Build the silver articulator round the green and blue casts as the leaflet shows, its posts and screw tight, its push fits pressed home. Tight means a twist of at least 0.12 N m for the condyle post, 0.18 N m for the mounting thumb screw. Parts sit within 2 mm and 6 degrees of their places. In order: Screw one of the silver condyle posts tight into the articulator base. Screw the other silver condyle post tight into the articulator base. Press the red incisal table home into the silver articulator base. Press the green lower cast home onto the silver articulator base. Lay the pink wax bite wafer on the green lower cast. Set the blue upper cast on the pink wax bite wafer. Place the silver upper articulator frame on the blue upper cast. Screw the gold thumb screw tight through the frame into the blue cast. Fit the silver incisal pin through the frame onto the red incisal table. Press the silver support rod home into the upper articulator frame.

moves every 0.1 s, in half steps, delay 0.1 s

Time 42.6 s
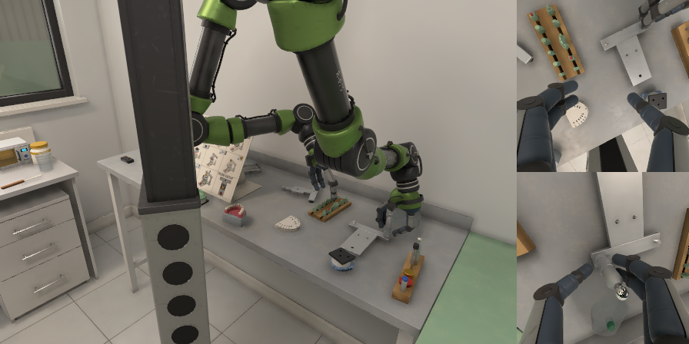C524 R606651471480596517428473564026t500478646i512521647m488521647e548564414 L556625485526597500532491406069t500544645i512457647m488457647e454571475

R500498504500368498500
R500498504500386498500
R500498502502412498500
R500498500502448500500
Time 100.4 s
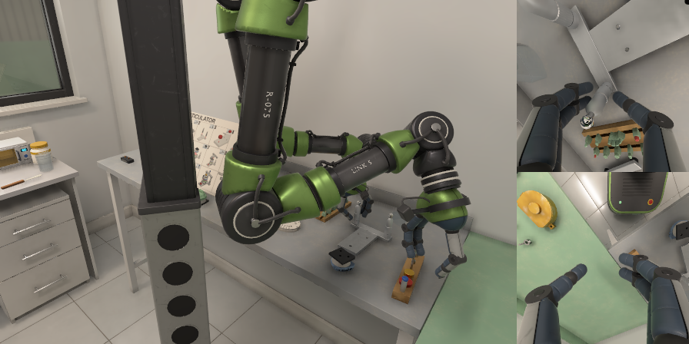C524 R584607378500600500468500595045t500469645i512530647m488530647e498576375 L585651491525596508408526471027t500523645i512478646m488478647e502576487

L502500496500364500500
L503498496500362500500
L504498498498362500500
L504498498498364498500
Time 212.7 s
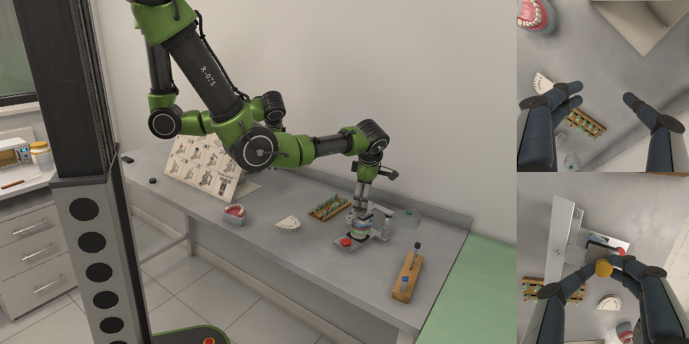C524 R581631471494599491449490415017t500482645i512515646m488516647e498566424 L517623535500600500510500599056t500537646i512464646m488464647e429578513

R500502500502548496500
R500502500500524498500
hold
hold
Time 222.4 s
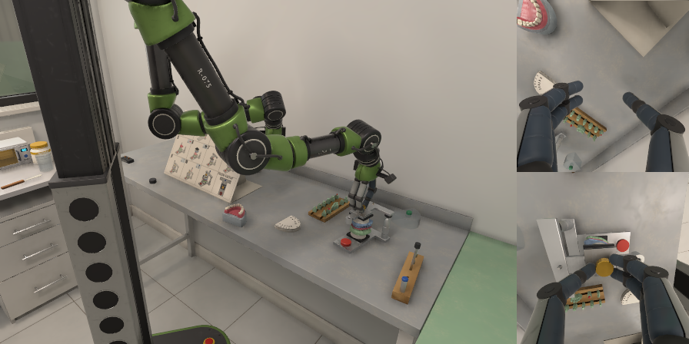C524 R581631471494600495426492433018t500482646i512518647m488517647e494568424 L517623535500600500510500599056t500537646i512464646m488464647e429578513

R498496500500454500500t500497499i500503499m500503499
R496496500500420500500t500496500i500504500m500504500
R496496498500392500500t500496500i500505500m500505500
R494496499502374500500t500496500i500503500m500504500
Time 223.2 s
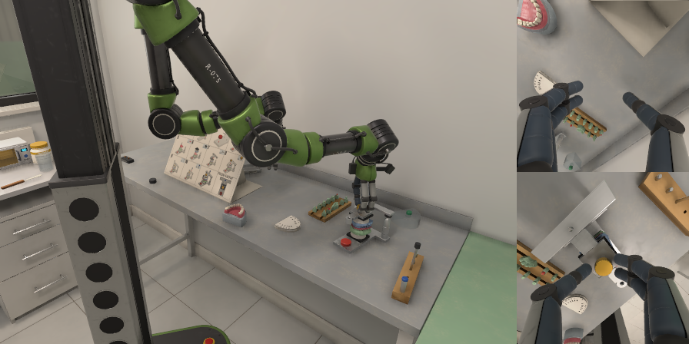C524 R581631471502600492521491403031t500475645i512523646m488524647e504562425 L517623535500600500510500599056t500537646i512464646m488464647e429578513

R494496497500364502500
R494496497500364502500
R494496497500366502500
R496496497500366500500
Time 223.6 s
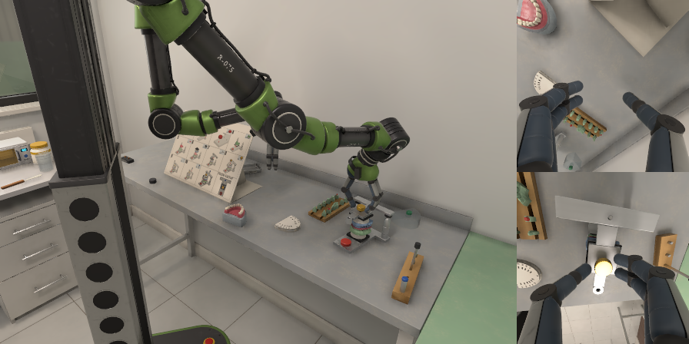C524 R580631471507600496586492449031t500475645i512523646m488524647e514554431 L517623535500600500510500599056t500537646i512464646m488464647e429578513

R498496496500366500500
R498498496498366500500
R497498494498366500500
R497498494498366500500
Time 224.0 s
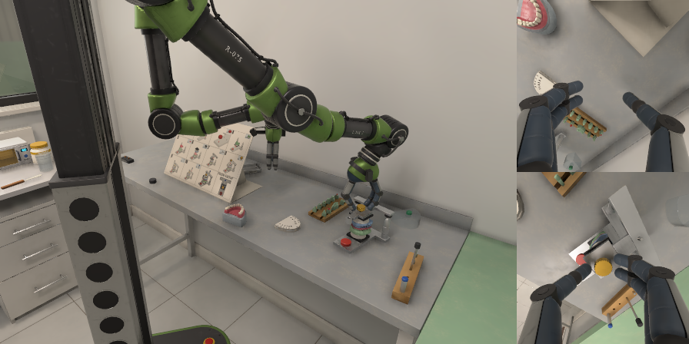C524 R581631470508600503596491527031t500475645i512523646m488524647e519547437 L517623535500600500510500599056t500537646i512464646m488464647e429578513

R500496496498366500500
R500496498498364500500
R500498498498364498500
R500498498500364498500
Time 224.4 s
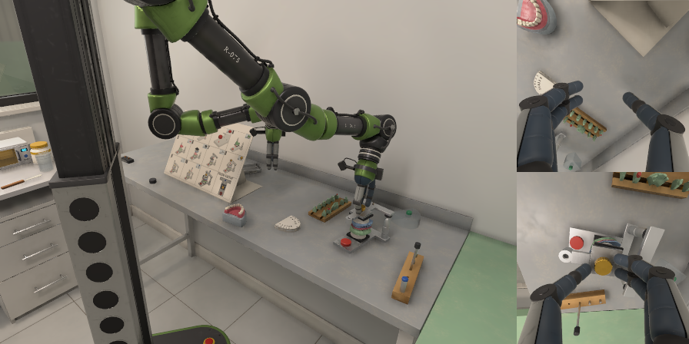C524 R581630470503600508546492589031t500475645i512523646m488524647e515549440 L517623535500600500510500599056t500537646i512464646m488464647e429578513

R500500498500366498500
R502498498500366498500
R502498498500366498500
R500498500500366498500
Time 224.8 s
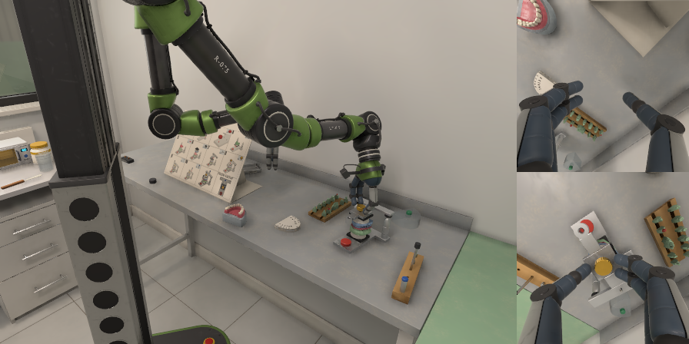C524 R581630470496600508466491594031t500475645i512523646m488524647e505558436 L516623535500600500510500599056t500537646i512464646m488464647e429578513

R500500500500366498500
R500500500500366498500
R500500500502370498500
R500500502502388498500
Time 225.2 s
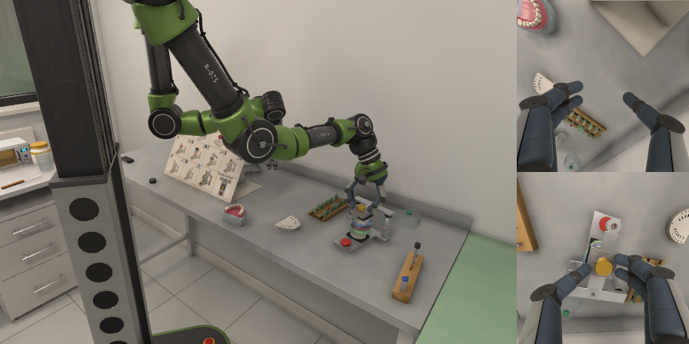C524 R581630470491600503408491539031t500475645i512523646m488524647e497565430 L517623535500600500510500599056t500537646i512464646m488464647e429578513

R500502500502414498500
R500502500502448498500
R498502500502476498500
hold
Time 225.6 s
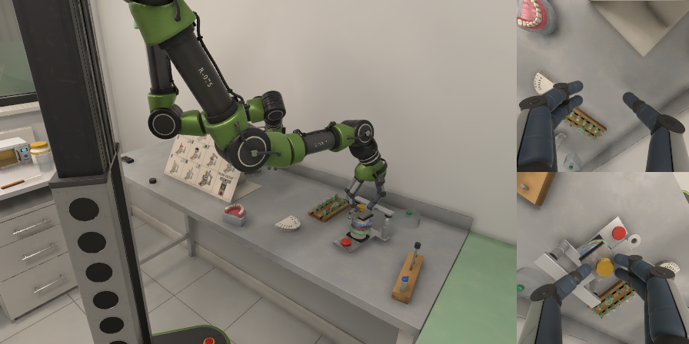C524 R582631471492600498402492484031t500475645i512523646m488524647e493567427 L517623535500600500510500599056t500537646i512464646m488464647e429578513

hold
R498498498
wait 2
R498498498500502500500t500504500i500495500m500494499
R498496498500504500500
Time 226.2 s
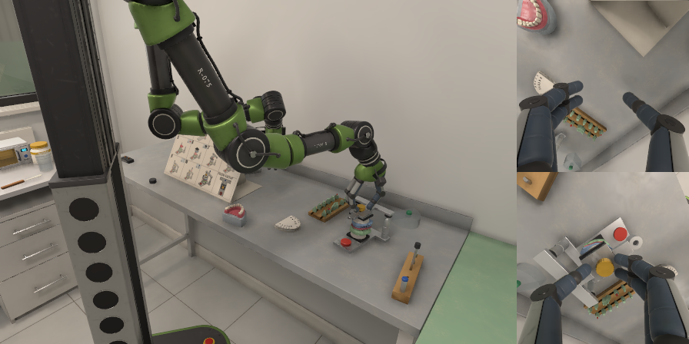C524 R582631471493600498402492480031t500475645i512523646m488524647e493568426 L517623535500600500510500599056t500537646i512464646m488464647e429578513

R498496498500506500500t500504500m500494500
R498498500500506500500t500504500i500495500m500495500
R498498500500506500500t500504500i500495500m500501500
R498498500500508500500t500504500i500495500m500501500
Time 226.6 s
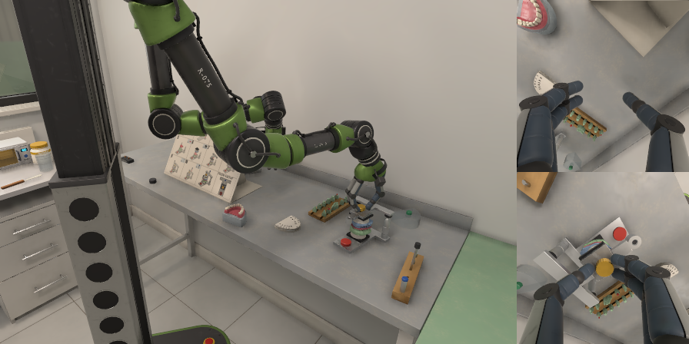C524 R581631471492600499402492483022t500480645i512519647m488519647e493568426 L517623535500600500510500599056t500537646i512464646m488464647e429578513

R500498498500526500500t500499500i500499500m500499500
R498500498500550500500t500503499i500497499m500495499
R498500496500582500500t500506497i500494497m500492498
R498500496500608500500t500509497i500493497m500491497
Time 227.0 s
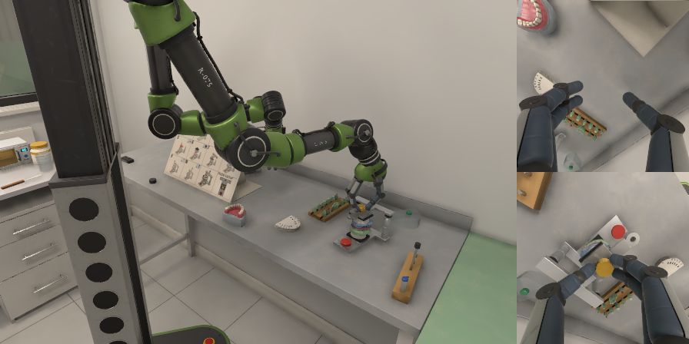C524 R582631470492600500400492498020t500481645i512517647m488519647e494567427 L517623535500600500510500599056t500537646i512464646m488464647e429578513

R498498496500626500500t500509497
R498498496498632498500i500494498
R496498497498634498500
R496498497498634500500
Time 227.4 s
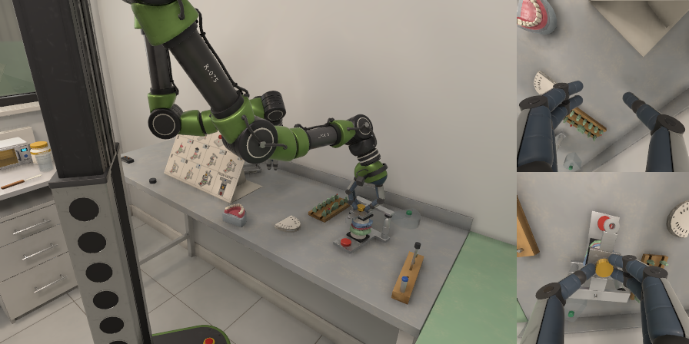C524 R581631470493600506422491563017t500482645i512516646m488517646e498563432 L517623535500600500510500599056t500537646i512464646m488464647e429578513

R496498497498634500500
R496498498498634502500
R496498498498634502500
R496496498500634502500
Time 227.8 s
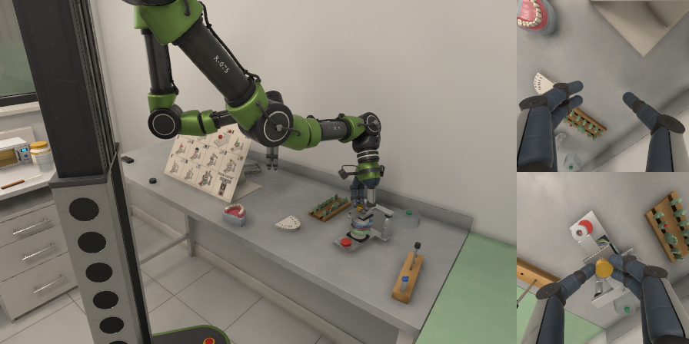C524 R581631470500600508492492599017t500482645i512516646m488517646e508555438 L516623535500600500510500599056t500537646i512464646m488464647e429578513

R494498499500634502500
R494498499500634502500
R494498501500634502500
R494498501502634502500
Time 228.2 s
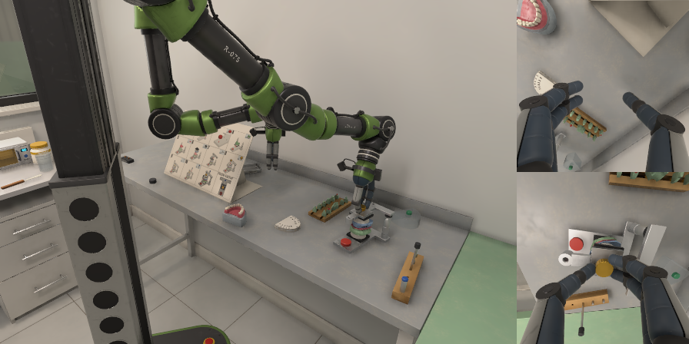C524 R581631470506600506567492574017t500482645i512516646m488517646e517547440 L517623535500600500510500599056t500537646i512464646m488464647e429578513

R496498500502634502500
R496498500502634502500
R496498502502634502500
R498498502504634500500
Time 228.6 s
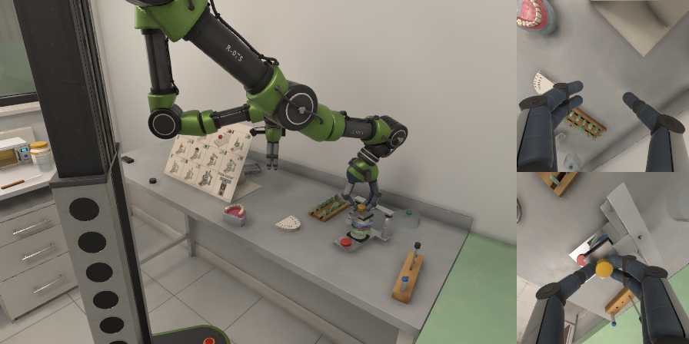C524 R580631471509600499600491503017t500482645i512516646m488517646e519547436 L517623535500600500510500599056t500537646i512464646m488464647e429578513

R498498502504634500500
R498498502504634500500
R500498502504636500500
R500498500502636500500
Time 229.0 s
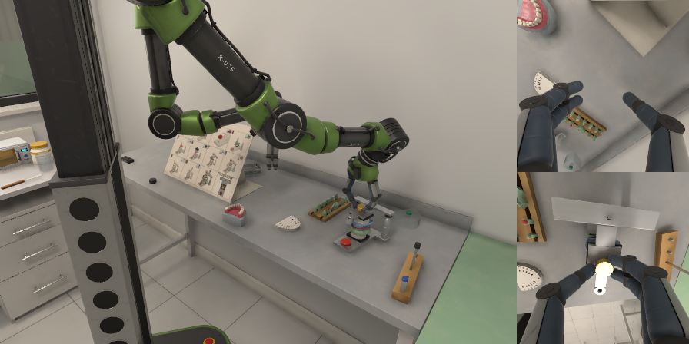C524 R581631471506600493571491430017t500482645i512516646m488517646e512556429 L517623535500600500510500599056t500537646i512464646m488464647e429578513

R500498500502634498500
R500498500502634498500
R500498500502634498500
R500498500502630496500
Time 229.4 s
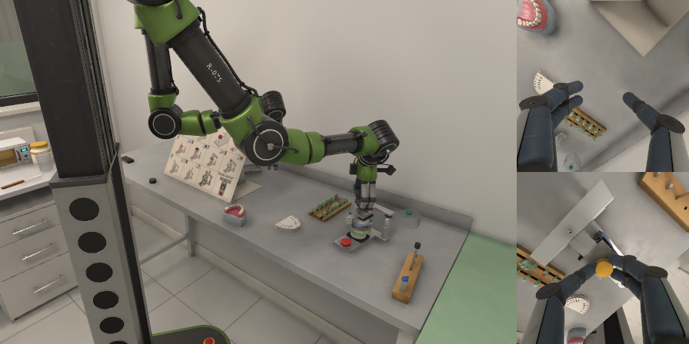C524 R581631471499600491497490400017t500482645i512516646m488517646e502564425 L517623535500600500510500599056t500537646i512464646m488464647e429578513

R500498500502612496500
R500498500502586496500
R500498500502552496500
hold
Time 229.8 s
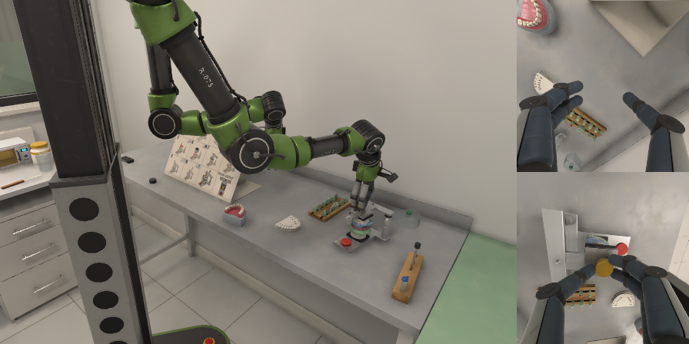C524 R581631471494600494434491426017t500482645i512516646m488517646e495567424 L517623535500600500510500599056t500537646i512464646m488464647e429578513

Rt500507498i500495499m500494498
Rt500505498i500496499m500495498
hold
hold
hold
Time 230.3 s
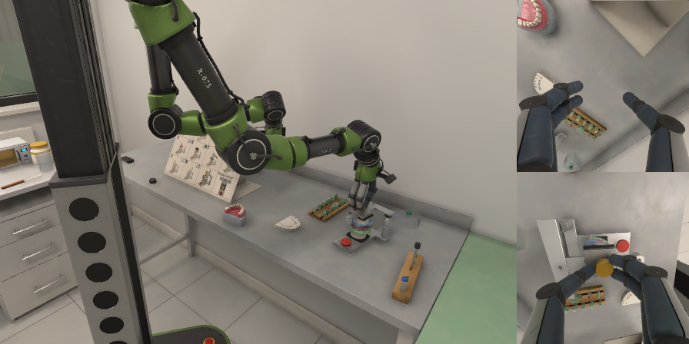C524 R581631471494600495426492433018t500482645i512516646m488518646e494568424 L517623535500600500510500599056t500537646i512464646m488464647e429578513

R498496500
R498496502
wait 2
R498496500500498500500t500503499i500498499m500497499
R498496500500492500500t500499500i500499500m500499500
R498496500500476500500t500498500i500501500m500502500
R496494500500454500500t500497500i500503500m500503500
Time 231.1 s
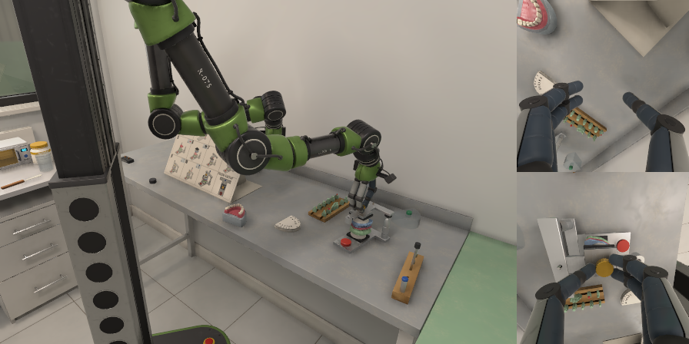C524 R581631471494600494427492432019t500482645i512517647m488518646e494568424 L517623535500600500510500599056t500537646i512464646m488464647e429578513

R496494500500422502500t500496500i500504500m500504500
R496496500500392502500t500497500
R496498498502374500500i500504500
R496498500502366500500m500502500
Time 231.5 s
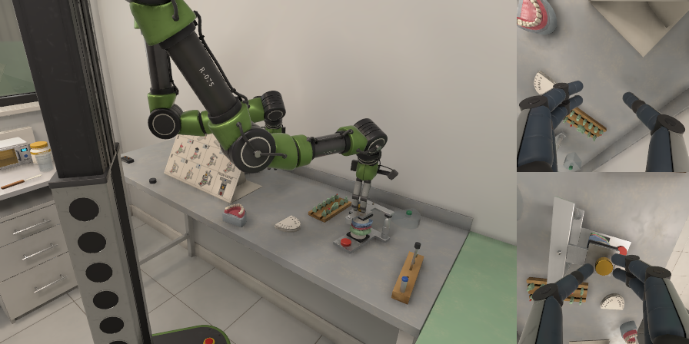C524 R581630471497600492461491408026t500478645i512521647m488522647e497566424 L516623535500600500510500599056t500537646i512464646m488464647e429578513

R494498499502366500500t500499501
R494496501502366502500t500498501
R494498499500366502500
R496498497500364502500
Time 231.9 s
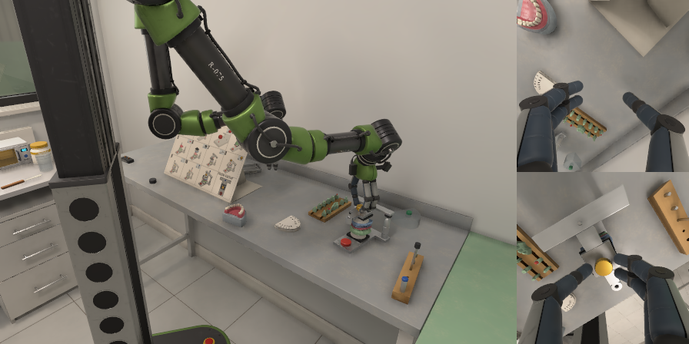C524 R581631471504600492540492409030t500476645i512524647m488523647e506561426 L517623535500600500510500599056t500537646i512464646m488464647e429578513

R496498497500364502500
R496496497500366502500
R496496497498366502500
R495496495498366500500
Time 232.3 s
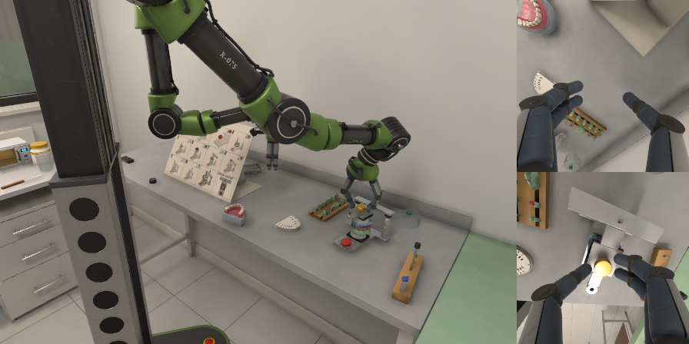C524 R581631471508600498594492467031t500476646i512524647m488523647e516551432 L517623535500600500510500599056t500537646i512464646m488464647e429578513

R496496497498366500500
R497498494498366500500
R498496496498366500500
R499498494498366500500
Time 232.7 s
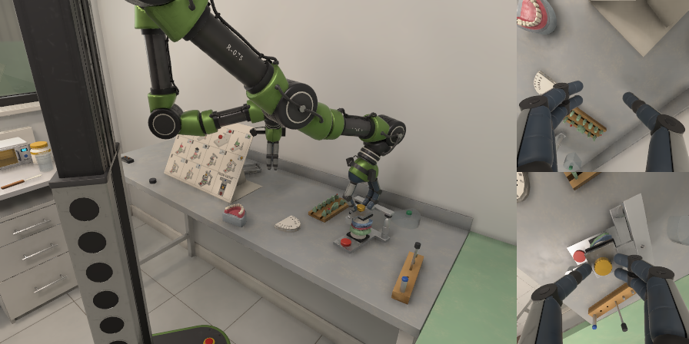C524 R581631471507600504588491546031t500476646i512524647m488523647e519546438 L517623535500600500510500599056t500537646i512464646m488464647e429578513

R500498496498364500500
R502498496500364498500
R500498498500364498500
R500498498500366498500
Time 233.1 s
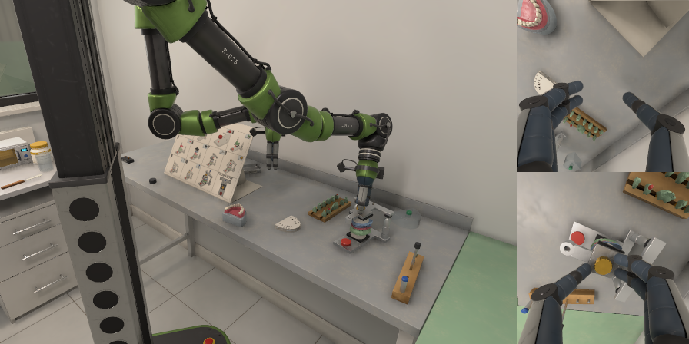C524 R581630470502600508526491596031t500476646i512524647m488523647e513551439 L517623535500600500510500599056t500537646i512464646m488464647e429578513

R500498500498366498500
R500498500498366498500
R500500500500366498500
R500500500500366498500
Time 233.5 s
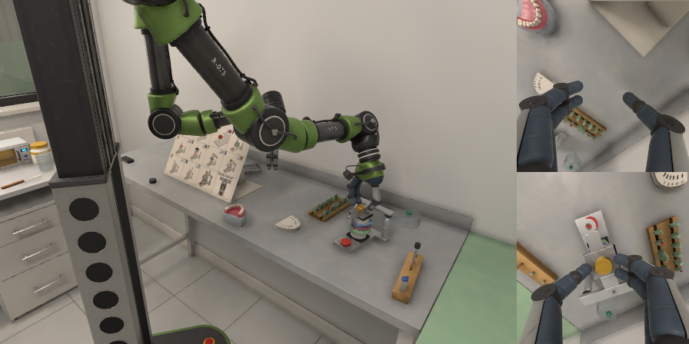C524 R581630471495600507448491585031t500476646i512524647m488523647e503560435 L516623535500600500510500599056t500537646i512464646m488464647e429578513

R500500500502366498500
R500498500502370498500
R500500500502388498500
R500502500502414498500
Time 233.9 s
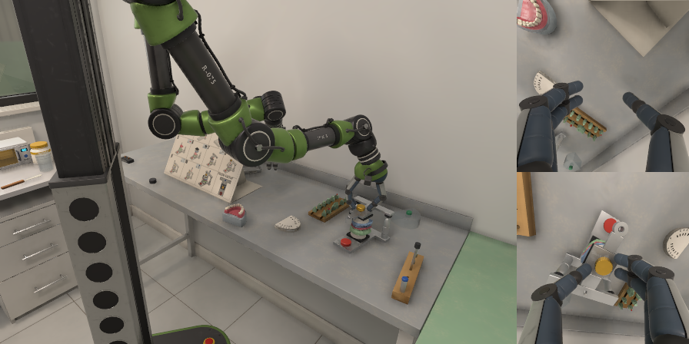C524 R581630471491600501402491520031t500476646i512524647m488523647e495566429 L517623535500600500510500599056t500537646i512464646m488464647e429578513

R500502500502448498500
hold
hold
hold
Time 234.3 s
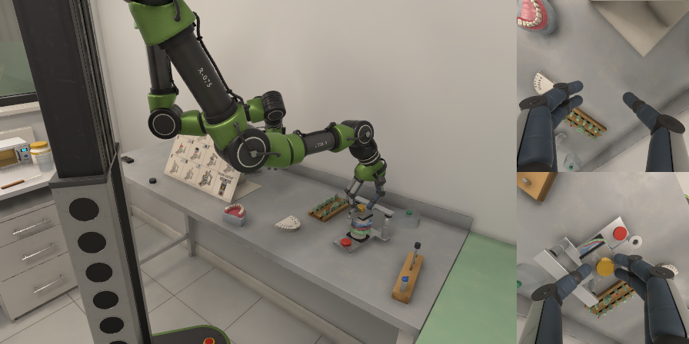C524 R582631471492600498402492481031t500476646i512524647m488523647e493568426 L517623535500600500510500599056t500537646i512464646m488464647e429578513

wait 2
R498500498500502500500t500505500i500495500m500496500
R498500498500504500500i500494500m500495500
R498500498500506500500t500506500m500495500
R498498498500506500500t500506500i500494500m500495500
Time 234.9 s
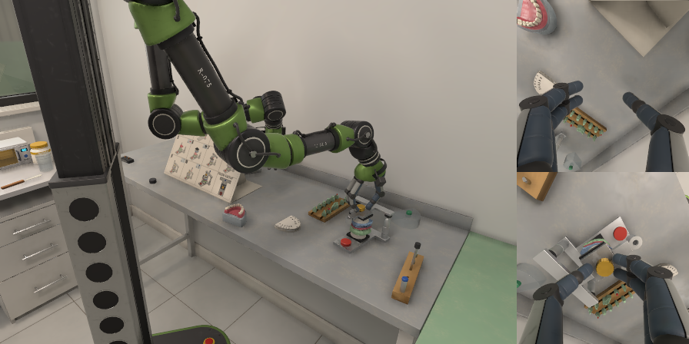C524 R582631471492600499402492482025t500479646i512521647m488521647e493568426 L517623535500600500510500599056t500537646i512464646m488464647e429578513

R498498498500506500500t500505500i500494500m500498500
R498498498500508500500t500501499i500498499
R498498498500526500500t500504498i500496498m500496498
R498498498500550500500t500508496i500494497m500493497
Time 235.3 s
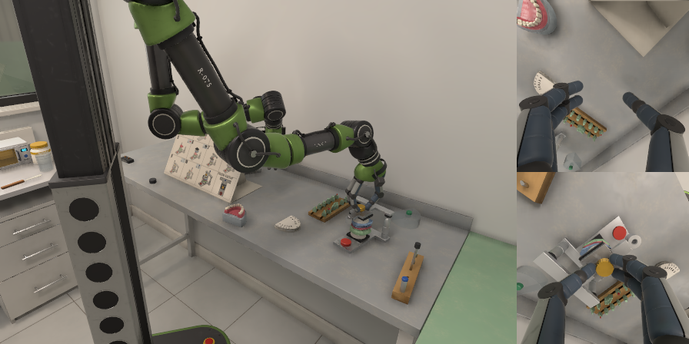C524 R581631471492600499401492485019t500482646i512517648m488519647e493568426 L517623535500600500510500599056t500537646i512464646m488464647e429578513

R498498498500582500500t500508497i500495498m500494498
R498498496500608500500
R498498496500626500500
R498498496498632498500t500508497i500494498m500494498
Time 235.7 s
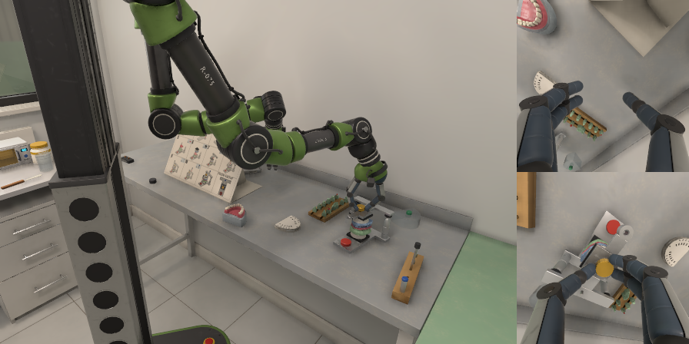C524 R581631470492600503404491527018t500483645i512517646m488518646e495566429 L517623535500600500510500599056t500537646i512464646m488464647e429578513

R496498497498634500500t500509497i500493498m500493498
R496498497498634500500
R496498498498634500500
R496496498498634500500
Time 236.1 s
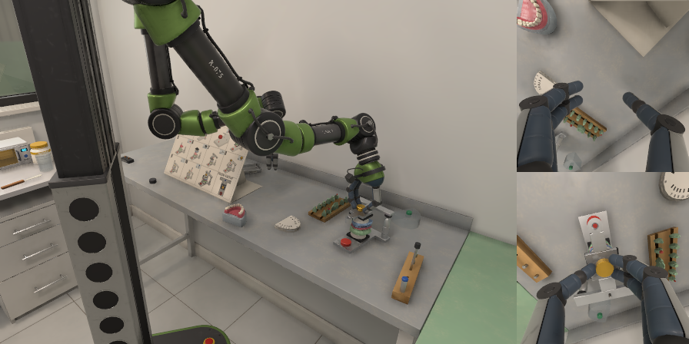C524 R581631470496600508454491588017t500483645i512517646m488518646e503560435 L516623535500600500510500599056t500537646i512464646m488464647e429578513

R496496498498634502500
R496498498500634502500
R494498501500634502500
R494498501500634502500
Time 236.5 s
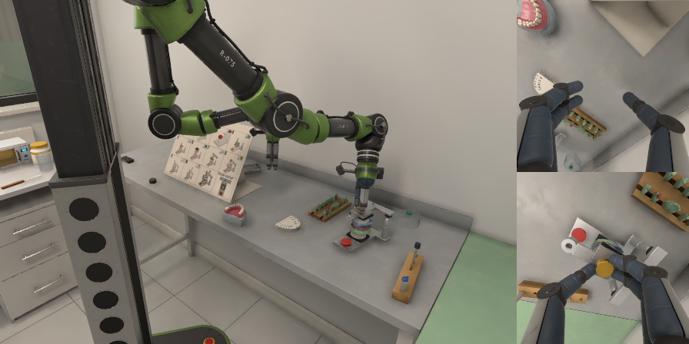C524 R581631470503600508532492594017t500483645i512517646m488517646e513551440 L517623535500600500510500599056t500537646i512464646m488464647e429578513

R496496500500634502500
R496498500502634502500
R496498500502634502500
R496498502504634502500
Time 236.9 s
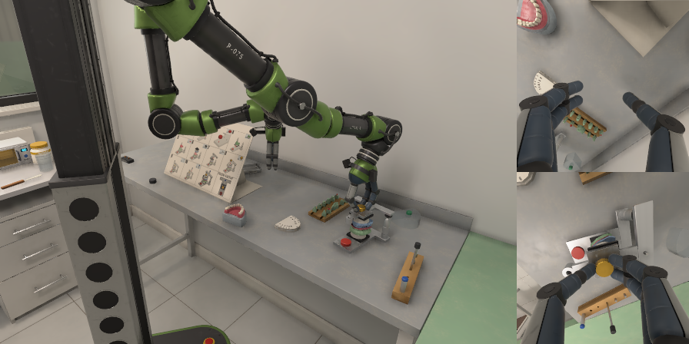C524 R580631471508600502591492542017t500483645i512516646m488517646e519545439 L517623535500600500510500599056t500537646i512464646m488464647e429578513

R496498502504634502500
R498498502504634500500
R498498502502634500500
R498498502502634500500
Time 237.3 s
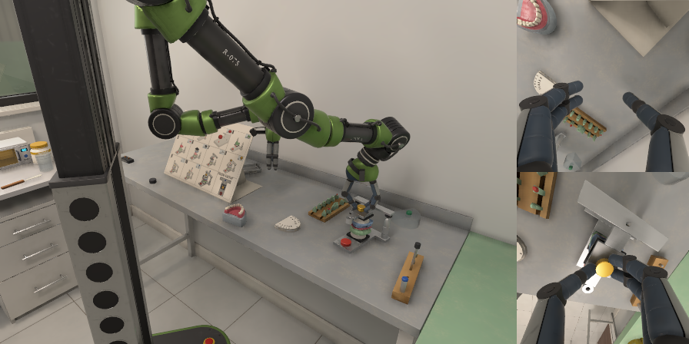C524 R580631471508600496593491463017t500483645i512517647m488517646e516551432 L517623535500600500510500599056t500537646i512464646m488464647e429578513

R500498502504636500500
R500498502504636500500
R500498502504634498500
R500498500502634498500
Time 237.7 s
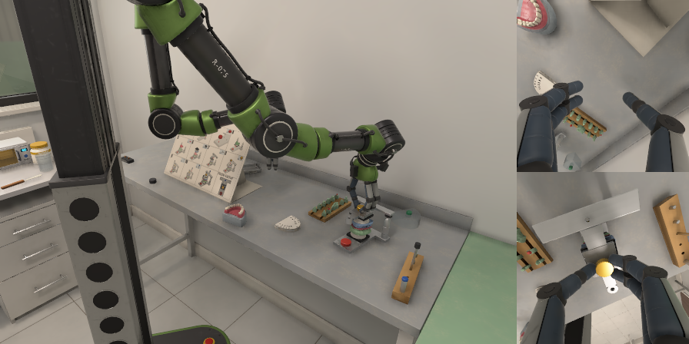C524 R581631471502600491536491407017t500483645i512517647m488518646e507560427 L517623535500600500510500599056t500537646i512464646m488464647e429578513

R500498500502634498500
R500498500502630498500
R500498500502612496500
R500498500502586496500
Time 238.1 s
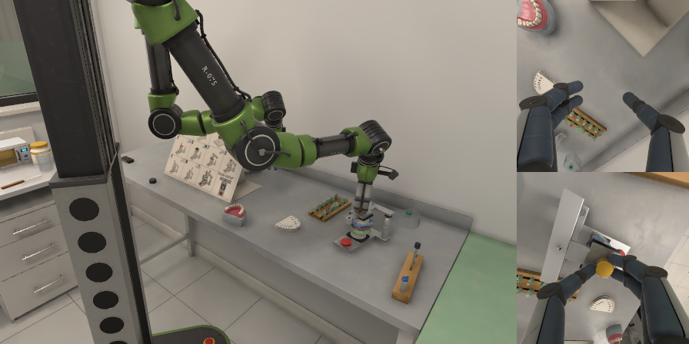C524 R581631471495600492458490410017t500483645i512517647m488517646e498566424 L517623535500600500510500599056t500537646i512464646m488464647e429578513

R500498500502552496500
hold
hold
hold
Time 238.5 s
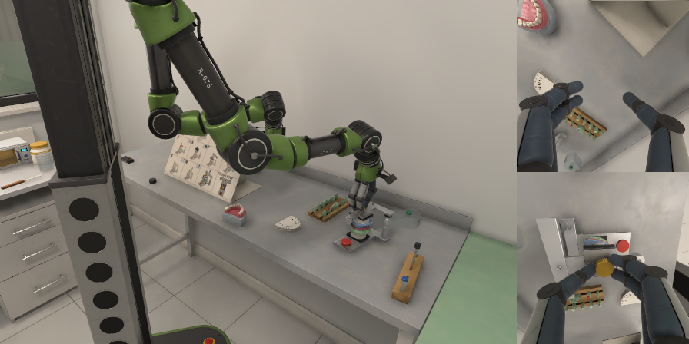C524 R581631471494600495427492433017t500483645i512517647m488518646e494568424 L517623535500600500510500599056t500537646i512464646m488464647e429578513

hold
R498498500500498500500t500504499i500496499m500496499
R498498500500492500500t500499500i500499500m500499500
R496496500500476500500t500498500i500501500m500502500
R496496500500454500500t500497500i500503500m500503500
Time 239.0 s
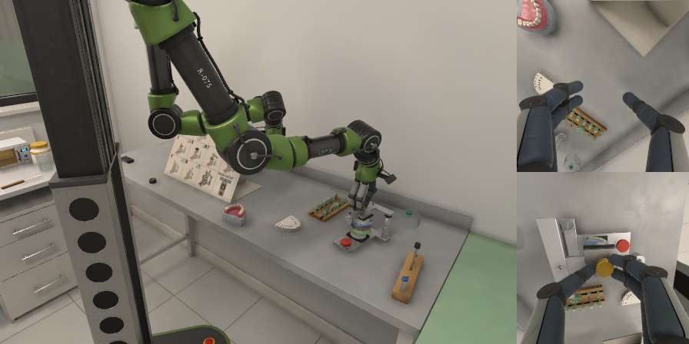C524 R581631471494600495427492432018t500482645i512517647m488518647e494568424 L517623535500600500510500599056t500537646i512464646m488464647e429578513

R496496500500420500500t500497500i500504500m500504500
R496496500500392500500t500496500i500506500m500504500
R496496500502374500500t500496500i500504500
R496496500502368500500
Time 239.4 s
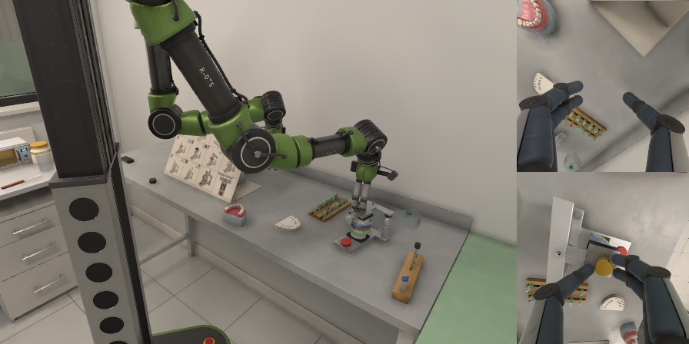C524 R581631471497600492461491408026t500479645i512521647m488522647e497566424 L517623535500600500510500599056t500537646i512464646m488464647e429578513

R496496498502366502500
R496496498502366502500
R494498499500364502500
R494498499500364502500
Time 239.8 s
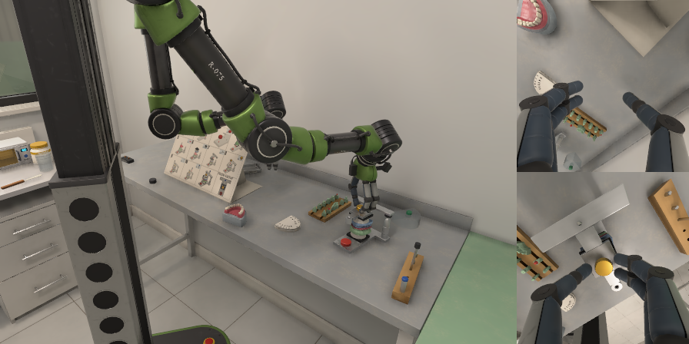C524 R581631471504600492540492409030t500476645i512524647m488523647e506560426 L517623535500600500510500599056t500537646i512464646m488464647e429578513

R494498499500366502500
R496496497500366502500
R495496495500366500500
R497496494500366500500
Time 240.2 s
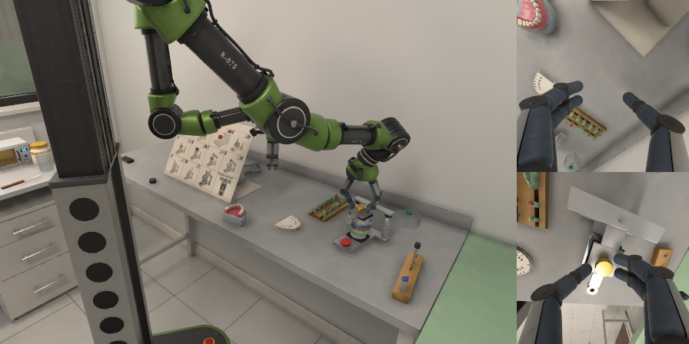C524 R580631471508600498594492467030t500476645i512524647m488523647e516551432 L517623535500600500510500599056t500537646i512464646m488464647e429578513

R496496497498366500500
R498496496498366500500
R498498496498366500500
R500498496498366500500
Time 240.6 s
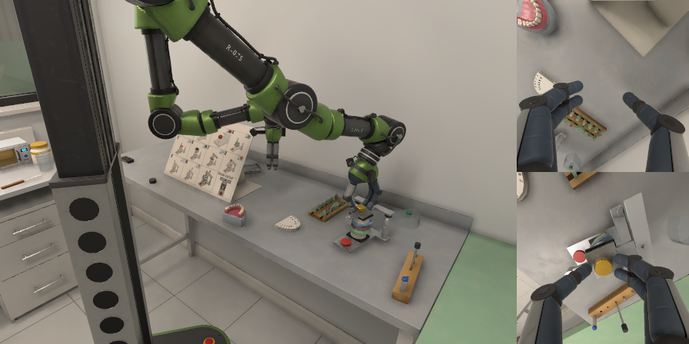C524 R580631471508600505588491546031t500476645i512524647m488523647e519546438 L517623535500600500510500599056t500537646i512464646m488464647e429578513

R500498496498364500500
R502498496498364498500
R500498498498364498500
R500498498500366498500
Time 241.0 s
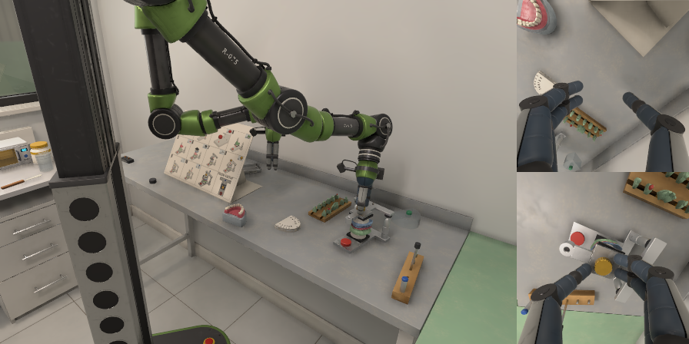C524 R581631470502600508526492596031t500476645i512524647m488523647e513551439 L517623535500600500510500599056t500537646i512464646m488464647e429578513

R500498500500366498500
R500498500500366498500
R500498500500366498500
R500500500500366498500
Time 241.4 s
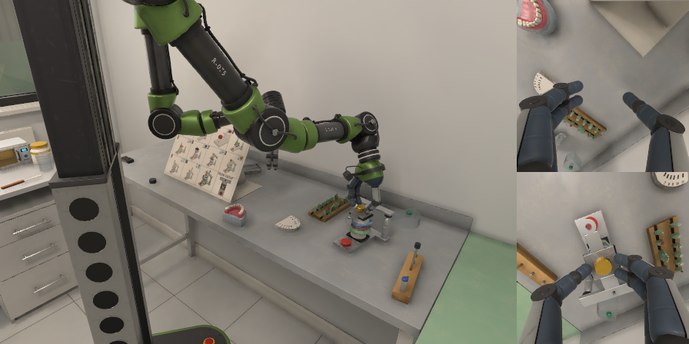C524 R581631471495600507448491585031t500476645i512524647m488523647e503560435 L516623535500600500510500599056t500537646i512464646m488464647e429578513

R500500500500366498500
R500500500502370498500
R500500500502388498500
R500502500502414498500
